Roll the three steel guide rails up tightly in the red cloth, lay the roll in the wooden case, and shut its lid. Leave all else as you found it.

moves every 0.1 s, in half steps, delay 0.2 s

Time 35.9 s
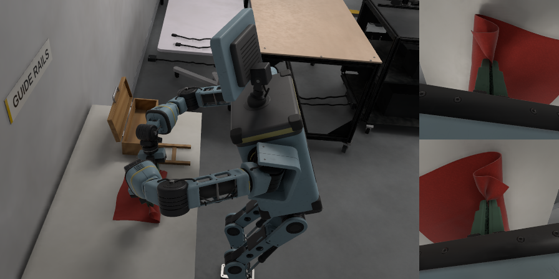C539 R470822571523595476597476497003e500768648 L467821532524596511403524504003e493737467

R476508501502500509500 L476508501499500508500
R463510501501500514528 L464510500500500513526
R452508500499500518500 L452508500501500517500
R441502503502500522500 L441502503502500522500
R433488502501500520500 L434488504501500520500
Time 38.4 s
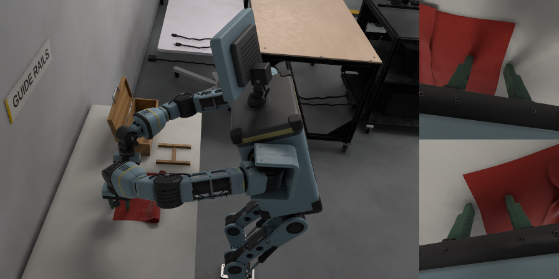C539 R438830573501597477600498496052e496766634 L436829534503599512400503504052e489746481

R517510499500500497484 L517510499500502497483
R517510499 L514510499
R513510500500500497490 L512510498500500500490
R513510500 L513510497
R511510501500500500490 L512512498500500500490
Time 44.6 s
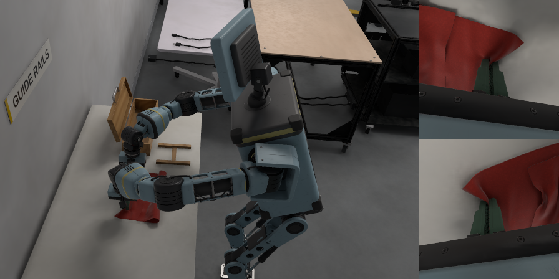C539 R444830573502597478600497496003e497767639 L442829534503599512400503505003e490744477

R554448498 L550446496
R563452499 L564450497501500502500
R570458498498500501500 L572458497501500502500e522456457
R577466497500500503500 L577466497501500504500e523456461
R583480498501500507500 L580480498501500507500e523468464
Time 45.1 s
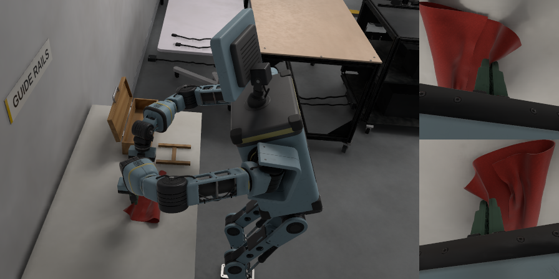C539 R455819572499598478600500496003e498764649 L453818533500599512400499505003e493734467

R584494497500500510500 L584494497499500508500
R582510496502500512500 L582510496499500511500
R576524499501500514500 L576522496501500514500
R564534497501500514500 L566534496501500514500
R553540499501500514500 L554540498500500516500
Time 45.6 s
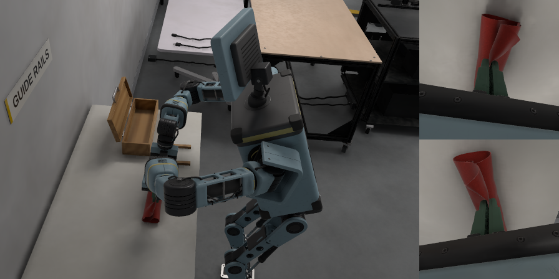C539 R477814571491597478600509496003e502764658 L474813532492599512401491505003e498727458

R540540499501500514500 L541538500500500516500
R530536499501500514500 L531534501501500514500e495528504
R520526499500500510500 L520526499502500509500
R513516500499500506500e503506500 L513516500501500504500
R513508500500500500500 L512508498
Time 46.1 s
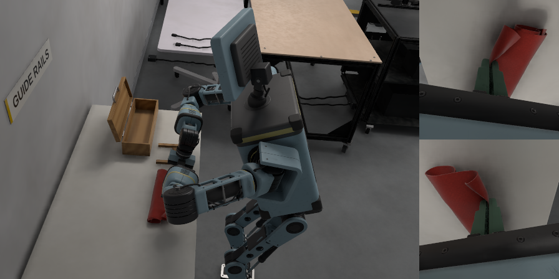C539 R490824570477595479597523496003e505771659 L488823531477596513403477504003e499733456

R516504500500500497517 L516504498500500497516
R526500500501500492500 L524498499498500491500
R533492499500500484534 L530492499499500486525
R527474499499500480500 L527474499499500480500
R517458499498500478520 L517458499498500478520
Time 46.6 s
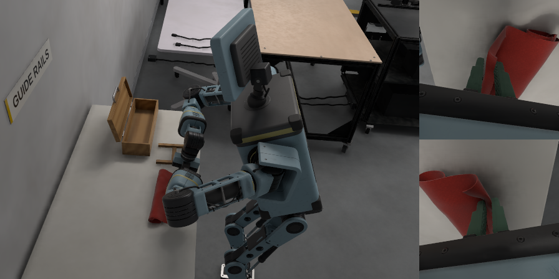C539 R495826570477595479597523496018e506773659 L492825531478597513403477504019e499736456

R504454499498500481500 L504454502499500480500
R493460498500498487509 L494460499500500484509e508464497
R484474492504500492500 L493470488
R476488483506500495500 L497480474500500497504
R464494470510500497500 L500476454500500497500
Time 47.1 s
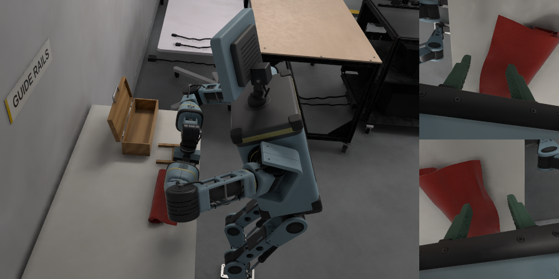C539 R499816570493597478600506496060e504768659 L496815531495599513400494504060e501727454

R450494460513500497505 L496466437500500497514
R440492453515500496500 L496460427499500496500
R439492452516500495504 L497460423499500496515e575504430
R440490453516500498500 L497460426499500496500e577512433
R445492457516500498506 L496464431499500496518
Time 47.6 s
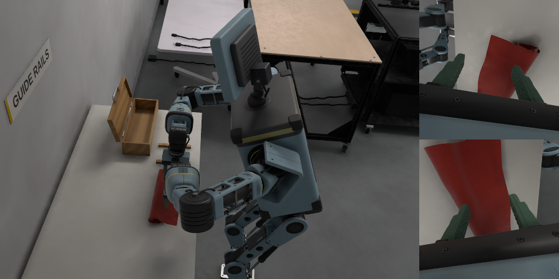C539 R487814562497599488600502496065e497764645 L495807517498599513400497505078e513723441

R457492468512500498500 L496472450
R472498481506502498500 L498484466
R485498491 L499492483
R495500497501500502500
hold
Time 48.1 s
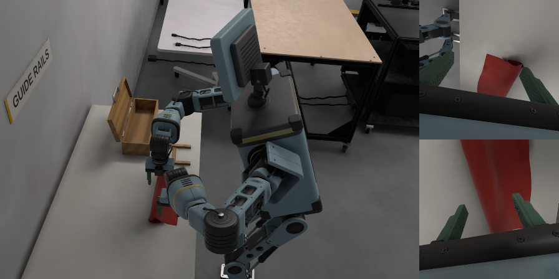C539 R475812552501600500600499496075e493759627 L494798501500599512400500505110e529726428

L498500501
R500502500
R498520501
R497542500500502500491
R497552500
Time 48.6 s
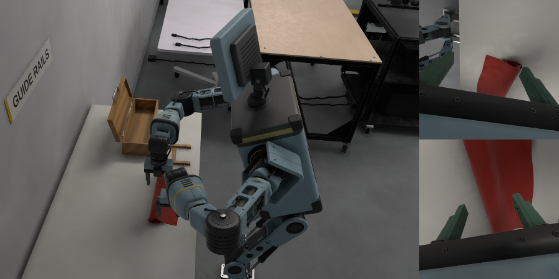C539 R474812552500600501600500496075e493759626 L494798501500599512400500505110e529726428

R497550500
R500544500
R500542500
R500538500
R500532500500500500497
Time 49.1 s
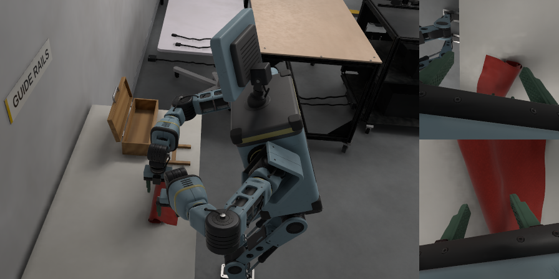C539 R473823552500600501600500495066e495764625 L494798501500599512400500504110e529726428

R503518500
hold
R503500500
hold
R500500500500500500485
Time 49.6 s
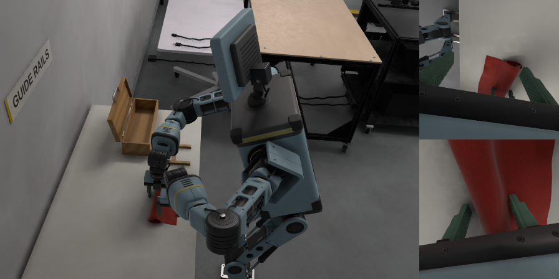C539 R474830552500600501600500495063e496767625 L494798501500599512400500505110e529726428

R503500500
hold
hold
R500500500500500500490
R500500500500500500490
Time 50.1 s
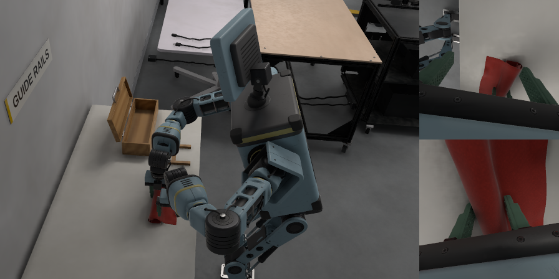C539 R474830552500600500600500495048e496768625 L494798501500599512400500505110e529726428

R500500500500500500490
R498500501500500500490
R500500500500500500490
R500500500500500500490
R500502500500500500490
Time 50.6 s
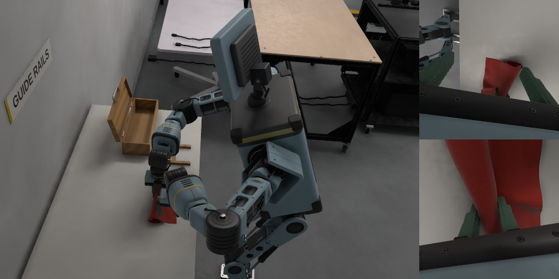C539 R474830552500600500600500495028e496768625 L494798501500599512400500504110e529726428

R500502500500500500490
R500500500500500500490
R500500500500500500490
hold
hold
R500494500
